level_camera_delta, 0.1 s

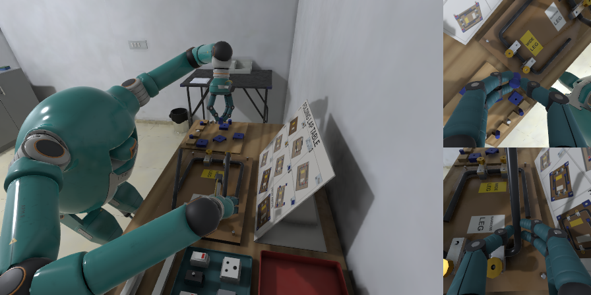R -13 495 455, 16 65 75, 98 -1 -21, 7, tips 0 -12 145, 12 12 146, -12 12 146. L -20 372 777, -7 96 -26, -86 -19 -47, 9, tips 0 12 144, 12 -14 146, -12 -14 146. Base. Camera 563, -2 55 83, 100 4 0

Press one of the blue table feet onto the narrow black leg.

R499495495515500497493t500522489i500484493m500484493 L507480453494479508491t500479489i500518492m500516493 B500500500
